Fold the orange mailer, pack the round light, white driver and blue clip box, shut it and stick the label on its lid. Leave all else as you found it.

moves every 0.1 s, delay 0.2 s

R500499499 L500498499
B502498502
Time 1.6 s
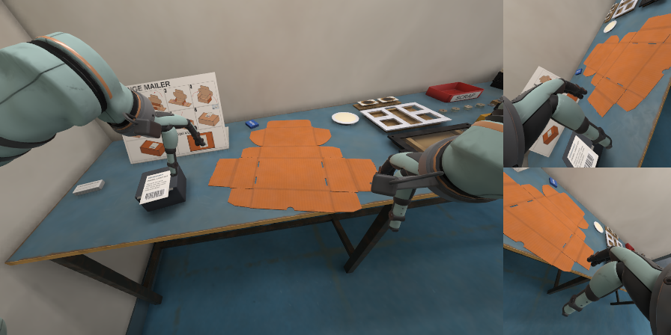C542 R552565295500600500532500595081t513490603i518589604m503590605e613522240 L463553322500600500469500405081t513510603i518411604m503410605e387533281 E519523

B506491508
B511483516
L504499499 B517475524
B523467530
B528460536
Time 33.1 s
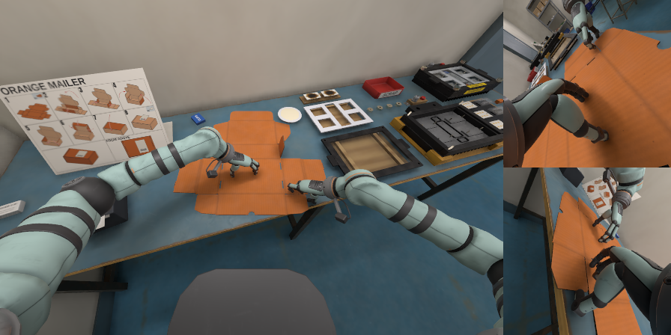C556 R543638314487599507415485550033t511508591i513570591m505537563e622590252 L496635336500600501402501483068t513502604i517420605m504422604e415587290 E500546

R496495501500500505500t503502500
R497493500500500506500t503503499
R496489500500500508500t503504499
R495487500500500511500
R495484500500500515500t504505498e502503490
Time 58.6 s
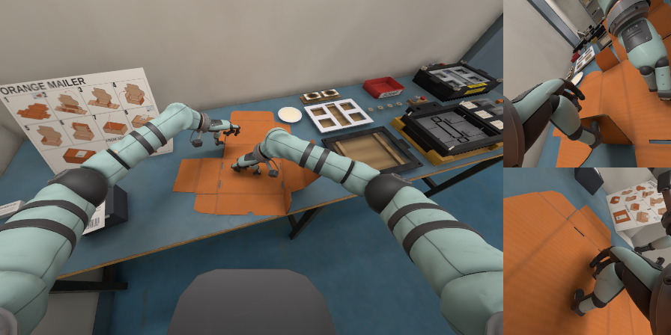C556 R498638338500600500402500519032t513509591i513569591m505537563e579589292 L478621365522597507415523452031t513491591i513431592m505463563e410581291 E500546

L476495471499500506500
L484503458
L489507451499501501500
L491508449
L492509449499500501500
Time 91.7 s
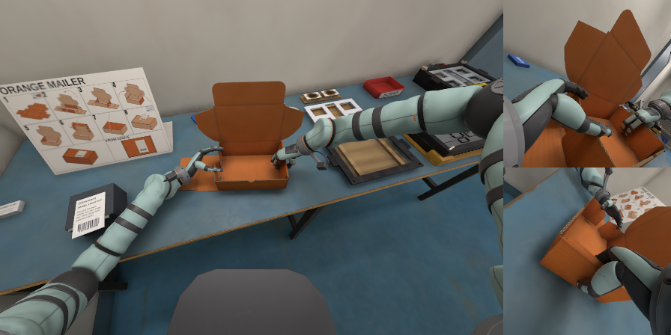C556 R531630338501600502401500516012t513530602i516553604m503556605e593538299 L476620339599510503502510401070t520500605i518418605m509417605e407614247 E500546

hold
Ri497483492m501486493
hold
hold
Ri503482491
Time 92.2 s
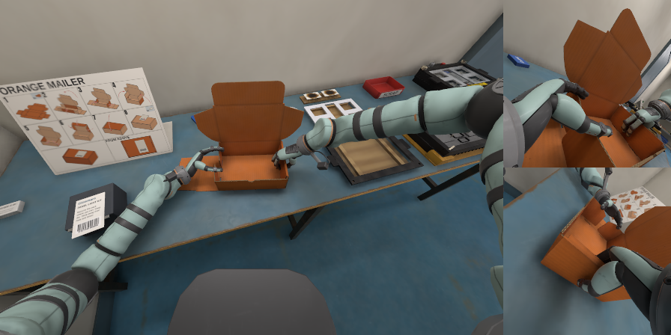C556 R531630338500600502401500516007t512532602i514550604m503552604e593538299 L476620339599510503502510401070t520500605i518418605m509417605e406614247 E500546

hold
hold
Ri497485493 L499506499
hold
hold
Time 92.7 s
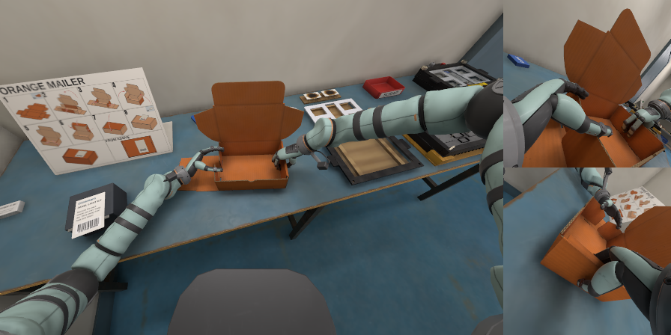C556 R531630339500600502401500516006t513532603i522548603m504552604e593538299 L476620339599510502501510401070t520500605i518418605m509417605e406614247 E500546

hold
hold
R500499500
hold
hold
R500498500
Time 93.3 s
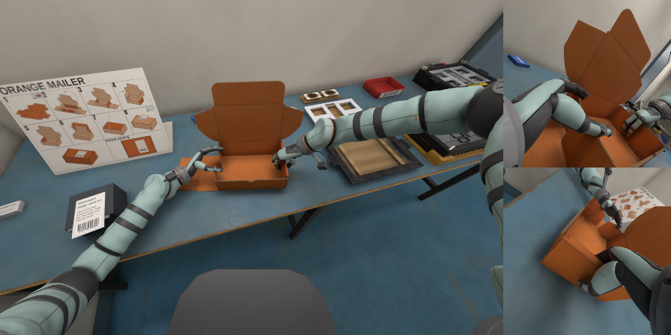C556 R531630338500600502401500516005t512532602i519549604m504552604e593538299 L476620339599510503501510401070t520500605i518418605m509417605e406614247 E500546

hold
hold
Rt505524487i498484492m500486492
hold
hold
hold
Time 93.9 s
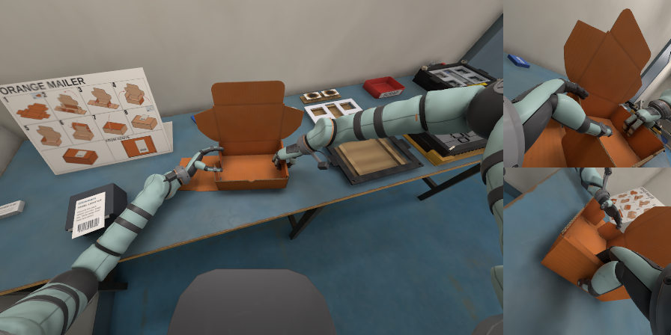C556 R532630338500600502401500516005t513532602i521548603m503552604e593538299 L476620339599510503501510401070t520500605i518418605m509417605e407614247 E500546

hold
R501499499
hold
R501499499
hold
hold
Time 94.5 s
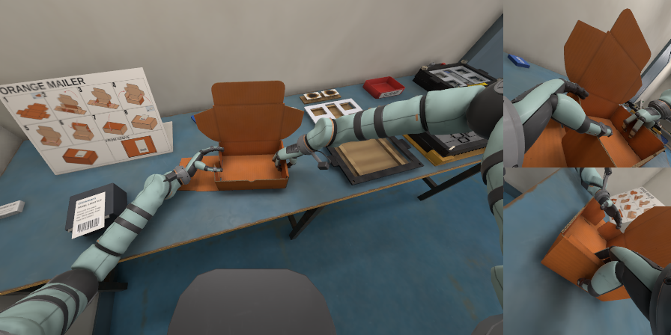C556 R532630338500600502401500516004t513533602i524547603m502551604e593538299 L476620339599510503501510401070t520500605i518418605m509417605e407614247 E500546

R501502501500497505500t504521490i493486493m502488493
R501506504500494510500t504514494i493490495m502490494
R502507506500493511500t503510496i495493497m502492495
R501508506500494511500t503507498i499497499m502494496
R501511505500496507500t502504500i499498500m501495498
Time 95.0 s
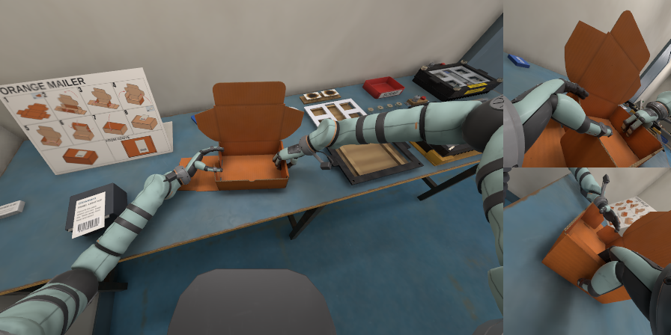C556 R531632340489599501401489508005t513533602i517548603m503551603e598547297 L476620339599510503502510401070t520500605i518418605m508417605e406614248 E500546

R500513503t501503500i499499500m500496499
R500514502t500502500i500499500m500497500
R500513500m500498500
R500513500t499506498i501498499m500499501
Ri500498500
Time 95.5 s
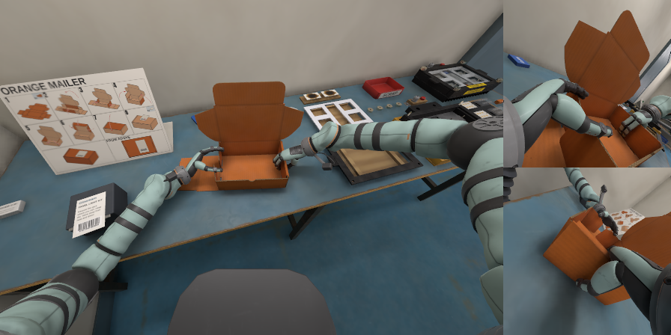C556 R531635341482598501402482505007t515530603i517549604m504550603e599554297 L476620339599510503501510401071t520501605i518418605m508417605e407614248 E500546

Rt499505499i500499500
Rm500499500
hold
hold
R500512500
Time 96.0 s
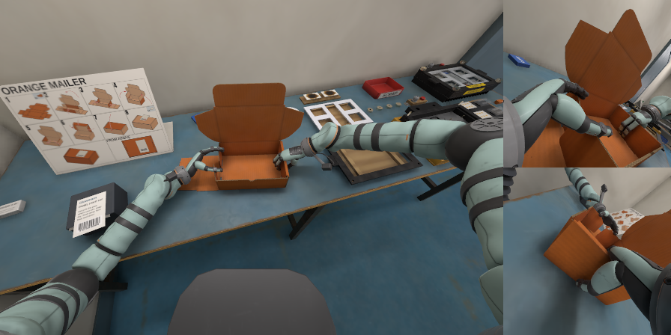C556 R532635341482598501402482505007t514530603i517549604m504550604e599554297 L476620339599510502501510400070t520500605i518418605m508418605e407614248 E500546

R500514500
R501515500
R501517500
hold
Rt500504499
Rt500502500m500499500
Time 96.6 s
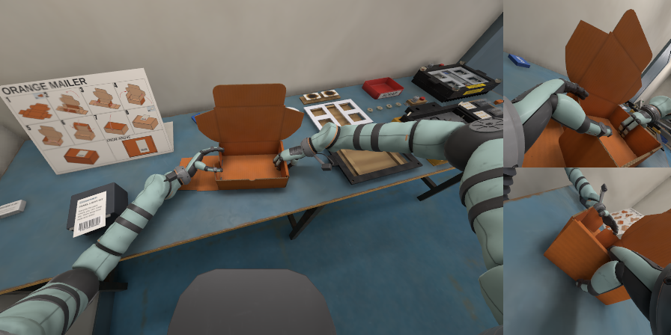C556 R532635342482598501402482505007t514530604i517549604m504550604e599555297 L476620340599510502501510400070t519500605i518418605m508418605e407614249 E500546

R501517500t500501500
Rt500501500
R501517500
hold
Rt500500499i500502500m500502500
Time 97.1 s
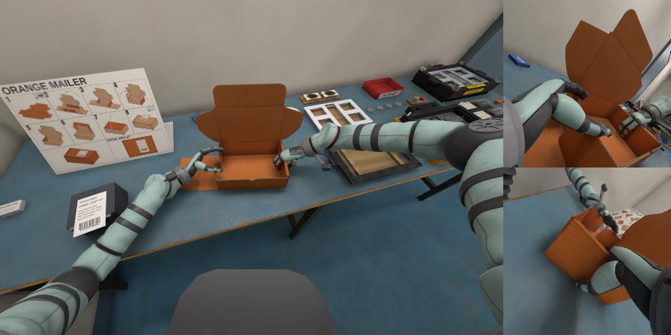C556 R532635342482598501402482505008t514529604i517549604m504550605e599555297 L476620340599510502501510400069t519500605i518418605m508418605e407614249 E500546

R501513500t500493500i500508501m500509500
R501508500t500489500i500511501m500511500
R501504500t499488500
R501499500t499492500
R501495500i500502500
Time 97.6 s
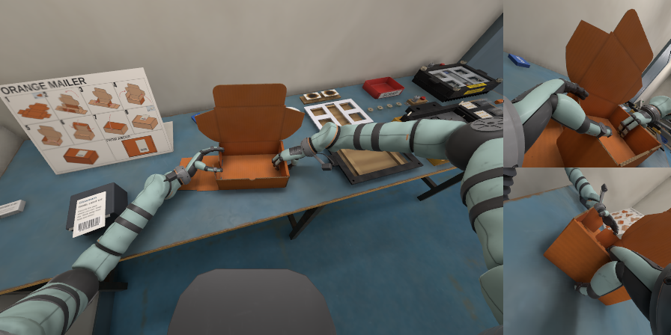C556 R532635341482598501402482505025t514521604i517558605m504559605e599554297 L476620339599510502501510400070t519501605i518418605m508418605e407614248 E500546

R500491500t500499501m500500501
R500492500t500501501
Ri500501500
hold
hold
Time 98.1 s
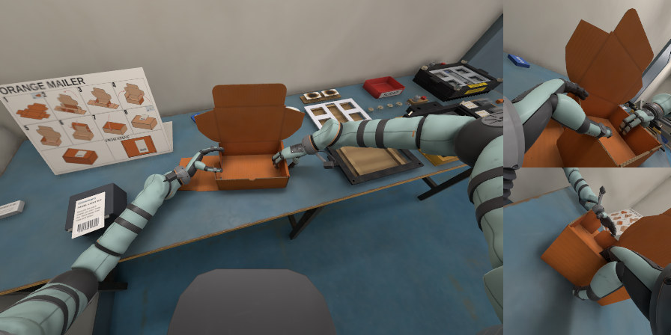C556 R532632340483599501402483505031t513517605i517560605m504561606e599551296 L476620339599510502501510400070t519501605i518419605m508419605e407614247 E500546

hold
hold
R499500500
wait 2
R498478500500501498500t500499500i500501501m500502500 L500498499
R495457500500503496500t500498500i500502501m500503500 L498488499
R491455500500507492500t500492500i500508500m500508500 L489475496i500499500e478485503
R488462499500510489500t500487500i500512500m500512500 L481467493500501500500e470478501
R485474499500514492500t500488500i500512500m500512500 L481473493503503505500t500502500i500498500m500499500e475479503
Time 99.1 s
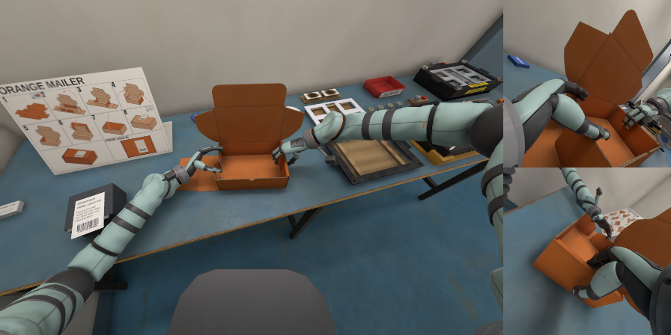C556 R530621340487599501401487509033t513517605i517562606m504563606e598536295 L475616338599511502502509400072t513502605i517418605m504418605e401610246 E500546

R483487500499518496500i500508500 L484485497506505510500t500504500i500497500m500497500e483483506
R482495501498519498500 L487494500507507512500t500505499i500496500m500496500
R482497501499519499500 L488499502508507513500
R482498501499519500500 L488501502508507514500m500498500
R482497501499519500500 L489500500508508514500t500501500
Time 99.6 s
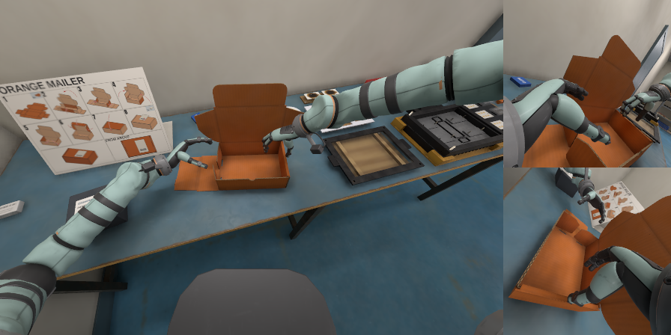C556 R522611341499600501408498538059t513504605i517575606m504575606e584518297 L466607336597525496491517402081t513507604i518413605m504414605e391600249 E500546

R481497500499519499500 L489500500508508514500
R483497500499518499500 L489501500509507515500
R490497500500511499500 L489501501509507515500
L489501501508507514500
L490500501508507514500
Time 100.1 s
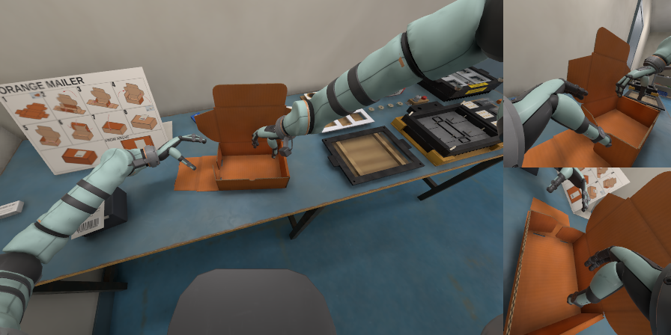C556 R513610342500600500426500567060t513503605i517576606m504576606e564508297 L459609337585552489472528408081t513509604i518414605m504413605e387594253 E500546

L491500500508507515500
L490501500508507515500
L489501500508508514500
L490500500508508514500
L490501500508507514500
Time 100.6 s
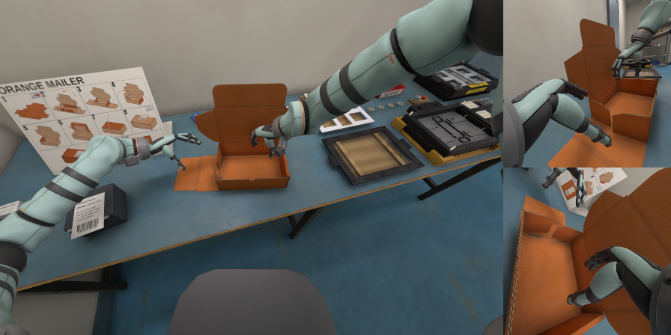C556 R512610342500600500427500568060t513503605i517576606m504576606e563508296 L452611338566574489451531418081t513508604i518414605m504413605e384587257 E500546

L490501500508507514500
L490501500508507514500
L491501499508507514500
L491501499508507514500
L490501499508507515500
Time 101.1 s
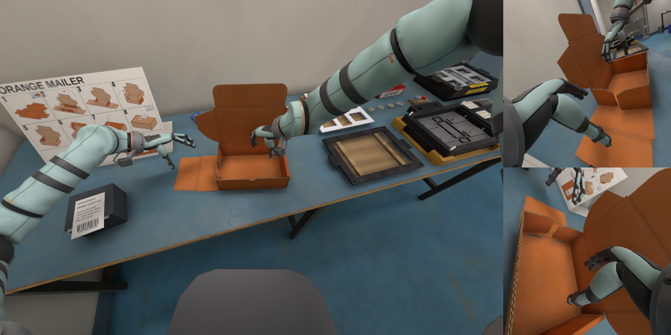C556 R512610342500600500427500568060t513503605i517576606m504576606e563508296 L446613338543590494433527431081t513508604i518414605m504413605e382582259 E500546

L490501499508507515500
R501499499 L490501500508508514500
L491501500508507513500
L495500499505504508500
hold
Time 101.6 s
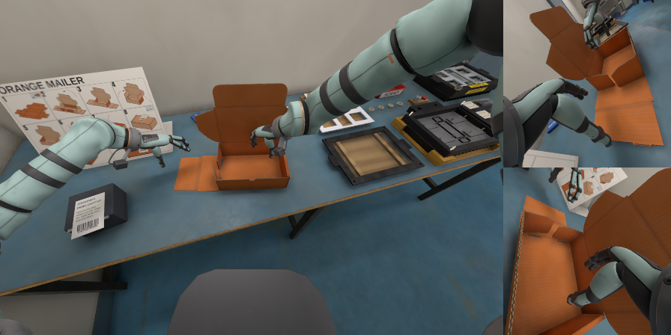C556 R512610342500600500427500568060t513503605i517576606m504576606e563508297 L439615339517598505418517445081t513508604i518414605m504413605e381578260 E500546

hold
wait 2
L501498498
R502498498 L502498497
hold
hold
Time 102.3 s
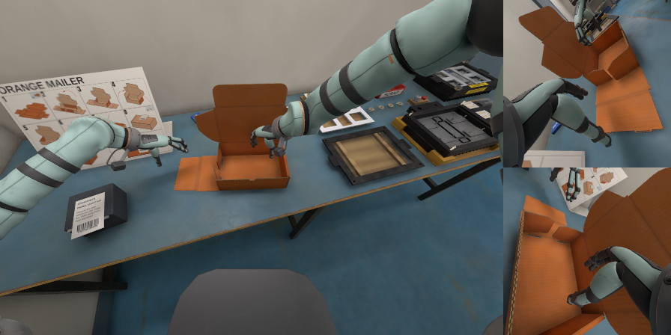C556 R513610342500600500427500568060t513503605i517576606m504576606e563508296 L438615339513599507416515447081t513508604i518414605m504413605e380578259 E500546

L501498499
hold
hold
Lm500499500
Lt500501500i500498499
Lt500502499i500497499m500498500
Lm500498500
Lm500498500
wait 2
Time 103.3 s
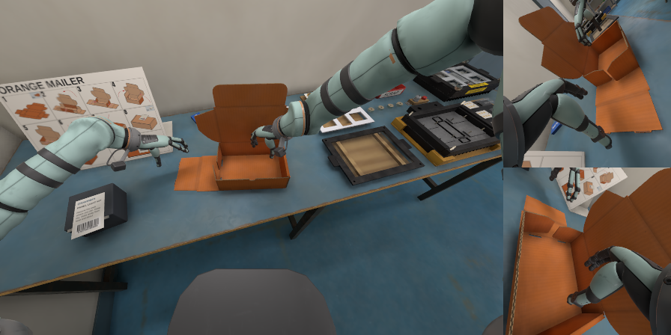C556 R513610342500600500427500568060t513503605i517576606m504576606e563508296 L438615338513599507416515447081t513510603i518411604m504411605e380577259 E500546

hold
R497505498500508500500 L519493492499492501500t500494502i500504501m500504500
R493512498500517501500e473505502 L538489485499484502500i500505501m500505500
R492514498500520500500e473507502 L543488482499481502500i500505501m500505500
R492514498500519500500e474509502 L544487483498481502500t500496500i500505500m500505500
R493517498501518500500e474514503 L542488484498481501500t500497500i500505500m500505500
R494523498501517500500e478520505 L537490486498482501500t500497500m500505500
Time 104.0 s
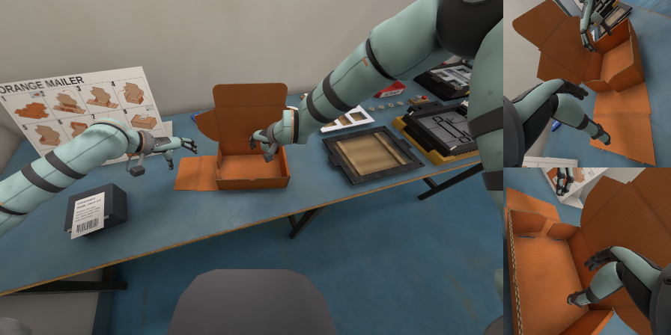C556 R509616341500600499445501583060t513503605i517576606m504576606e552510297 L453611333508599508430511429076t513505605i518417606m504415605e382576263 E500546

R496534498500510500500e497535513 L524494491499489500500t500499500i500504500m500505500
R498540499500503500500e513547518 L512498496t500499499i500504500m500505500
R501531499e515537513 L505503498t500500499i500504500m500505500
R501516499e509521506 L502503499500500500500t500497500i500504500m500505500
R501509498e507516504 L500503498t500496500i500504500m500505500
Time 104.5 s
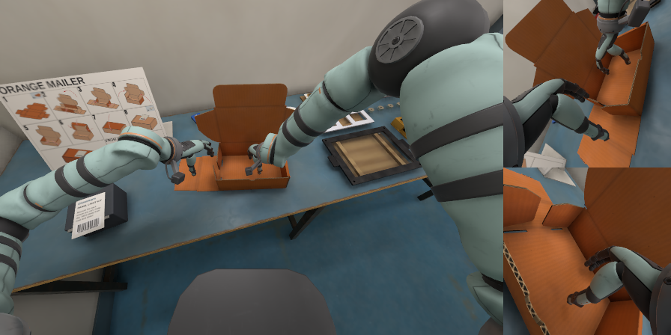C556 R507633341500600499462501593060t513503605i517576606m504576606e551527303 L466609328505600507446509416065t513501605i517424605m504423605e387580269 E500546

R501511497e506516504 L500504498t500496500i500504500m500505500
R501512498m500501500 L501505500t500497500i500504500m500505500
Rt500499499i501500499 L501505502t500496500i500504500m500505500
Rt501498500 L501504502t500496500i500505500m500505500
Rm500501501 L501504501i500505500m500505500
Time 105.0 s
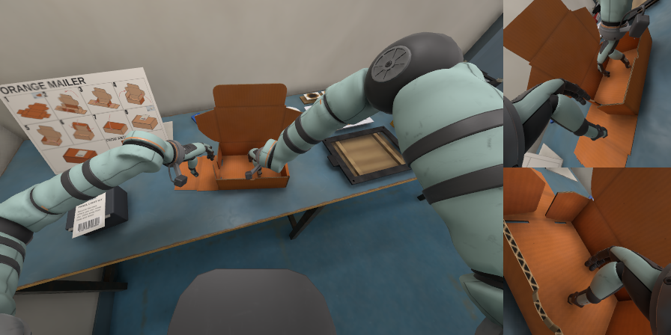C556 R507635343500600500462500593059t512504605i517576606m503576605e553530305 L466611329505600508446509416054t513497605i517430605m504430605e388582270 E500546

Ri501500500 L501504501t500496500i500505500m500505500
R502511497500500500500 L500504501t500496500i500505500m500505500
Ri501500501m500502502 L500504500t500496500i500505500m500505500
L501504500t500496500i500506500m500505500
Rm500502502 L501504500t500496500i500506500m500505500
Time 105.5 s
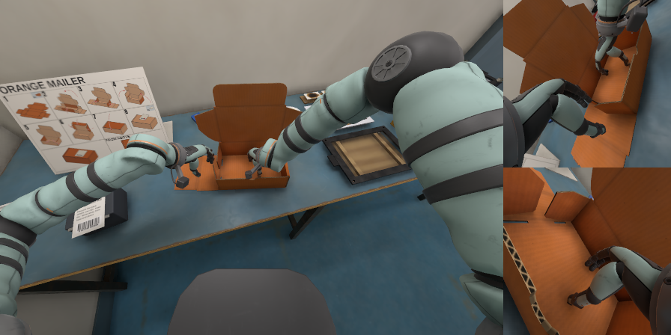C556 R507635342500600500463500593060t512503604i518576605m503575604e553530305 L466614329505600507446509416041t513491605i517437606m504438605e388583269 E500546

L501504501t500495500i500506500m500505500
Rt501499500 L501504501t500495500i500506500m500505500
Rm500503502 L501504500t500494500i500506500m500505500
L501504500t500494500i500506500m500505500
Rt502499500 L501504501t500494500i500506500m500505500
